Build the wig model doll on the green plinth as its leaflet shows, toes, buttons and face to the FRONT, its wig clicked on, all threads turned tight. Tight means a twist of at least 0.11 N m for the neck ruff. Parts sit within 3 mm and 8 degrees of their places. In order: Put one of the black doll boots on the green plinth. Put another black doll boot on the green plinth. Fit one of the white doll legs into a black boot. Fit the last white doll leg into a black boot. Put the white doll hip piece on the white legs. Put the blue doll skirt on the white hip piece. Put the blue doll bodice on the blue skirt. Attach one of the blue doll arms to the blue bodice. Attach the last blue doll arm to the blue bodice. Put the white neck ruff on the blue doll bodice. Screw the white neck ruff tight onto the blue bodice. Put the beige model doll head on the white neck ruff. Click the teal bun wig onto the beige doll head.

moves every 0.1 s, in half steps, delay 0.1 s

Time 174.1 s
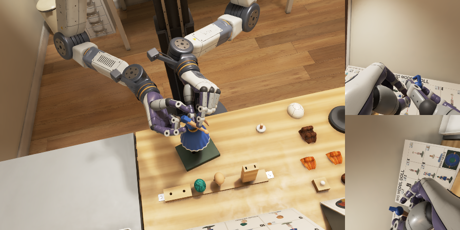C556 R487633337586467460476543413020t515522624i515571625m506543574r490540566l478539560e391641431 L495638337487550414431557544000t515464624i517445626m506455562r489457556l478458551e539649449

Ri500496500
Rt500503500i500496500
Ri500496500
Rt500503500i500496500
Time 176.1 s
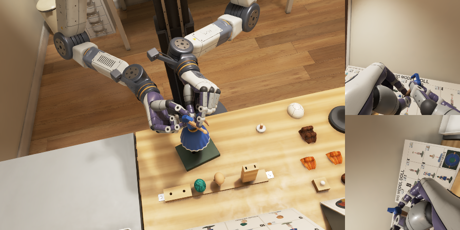C556 R487633337586467460476543413004t515532624i516558625m506544566r490540558l479539553e391641431 L495638337487550414431557544000t516464624i516445626m506455562r489457556l478458551e539649449

Rt501510497m500500497r500501498l500501499 Lt500503500i500497500
Lt500505500i499495500
Lt500511500i499487500m500501505r500502503l501502502
Rm500501499r499501499l500501499 Lt499507500i499490500m500501504r501503504l501503503
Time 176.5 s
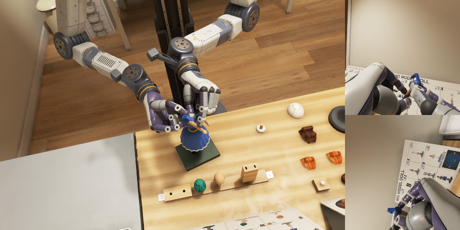C556 R487633337586467460476543413004t515532624i516558625m507544563r490541557l479540552e391641431 L495638337487550414431557544006t516469624i516441626m507455563r489457556l478458551e539649449

Lt499503500m500501507r500502506l500502505
Li500499500
Lm500499504r500500503l501500503
L502498502m500499503r500500502l501500502
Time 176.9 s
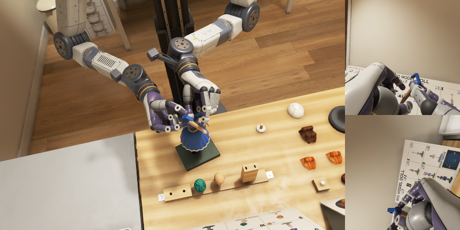C556 R487633337586467460476543413005t515532624i516558625m507545563r490542556l478541551e391641431 L495638337487550414431557544014t515474624i515432626m507457570r490460562l478461556e539649449

L503488517r500500502
L506478535m500500502r500500502l500500502
L508470552r500500502
L509466560m500500502
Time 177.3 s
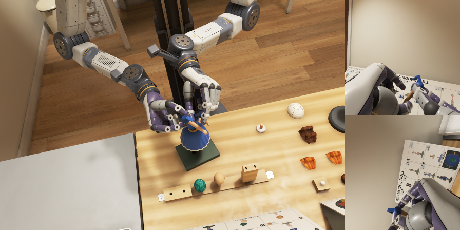C556 R487633337586467460476543413005t515532624i516558625m507545563r490542556l478541551e391641431 L496635341487550414431557544015t515474624i515432626m507456573r490460565l479461559e540649453

L508464562
L509466558e514498539
L508472548e513498531
L506480535e509498522
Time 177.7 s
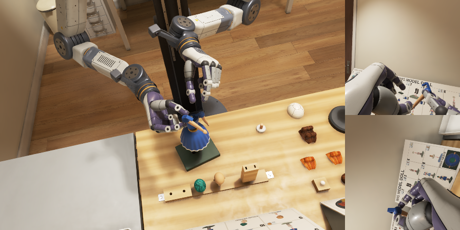C556 R487633337586467460476543413005t515532624i516558625m507545563r490542556l478541551e391641431 L498629353487550414431557544015t515474624i515432626m507456574r490460566l479461559e542649461

L503488519e504500513
L501496506
hold
hold
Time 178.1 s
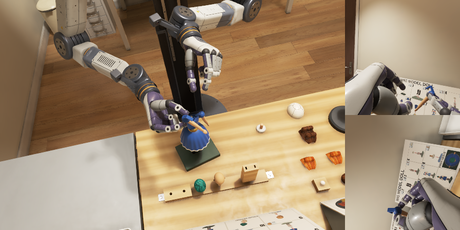C556 R487633337586467460476543413005t515532624i516558625m507545563r490542556l478541551e391641431 L498627356487550414431557544015t515474624i515432626m507456574r490460566l479461559e543649462

hold
hold
L500498502
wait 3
R496504501499490508500
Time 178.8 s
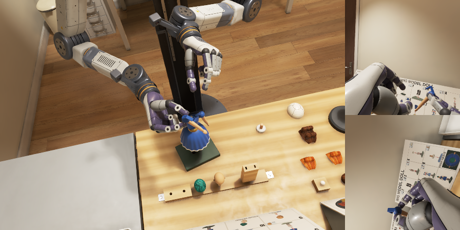C556 R487633337586467460476543413005t515532624i516558625m507545563r490542556l478541551e391641431 L498626357487550414431557544015t515474624i515432626m507456574r490460566l479461559e543649462

R489510504495480517500
R485514504492474525500
R485516506492472527500
R485516506494470527500
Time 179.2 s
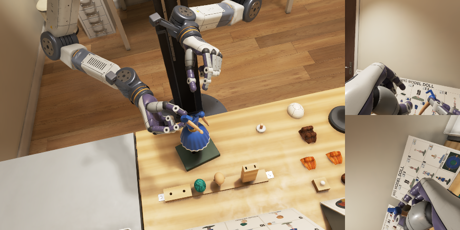C556 R485635338594478475484536408005t515532624i516558625m507545563r490542556l478541551e380634423 L498626357487550414431557544015t515474624i515432626m507456574r490460566l479461559e543649462

R487516506494470527500 L500500500
R487514506494470527500
R487514506492470527500
R485514506492470527500
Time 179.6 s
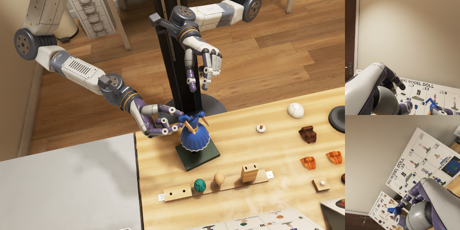C556 R483639340600495494496530405005t515532624i516559625m507545563r490542556l478541551e370622412 L498626357487550414431557544015t515474624i515432626m507456574r490460566l479461559e543649462

R487516506492470527500
R487514504492470527500
R489514504493470529500
R489514506493470529500
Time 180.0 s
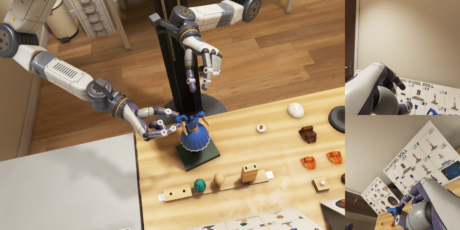C556 R480642342598513514510526404005t515532624i516559625m507545563r490542556l478541551e365609402 L498626357487550414431557544015t515474624i515432626m507456574r490460566l479461559e543649462

R489514506493472529500
R489516506494470527500
R489514506492470527500
R491516507492470527500
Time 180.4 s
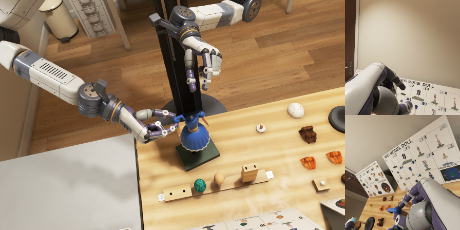C556 R478646344590532531524524406005t515532624i516559625m507545563r490542556l478541551e363597392 L498626357487550414431557544015t515474624i515432626m507456574r490460566l479461559e543649462

R493516507492472527500
R504520511494474525500e519460455
R516526515495476521500e526466453
R526526516496484514500
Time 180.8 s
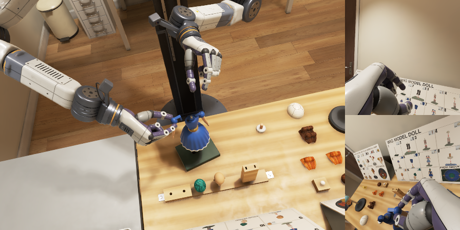C556 R478650346577547544536525410005t515532624i516559625m507545563r490542556l478541551e366589384 L498626357487550414431557544015t515474624i515432626m507456574r490460566l479461559e543649462

R526522512
R519512509
hold
hold
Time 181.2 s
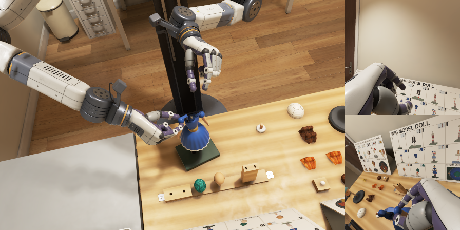C556 R481653348574549546538525411005t515532624i516559625m507545563r490542556l478541551e369588380 L498626357487550414431557544015t515474624i515432626m507456574r490460566l479461559e543648462

hold
R500500500
R500502500
R500506500
R500510500500502498500
R500512500
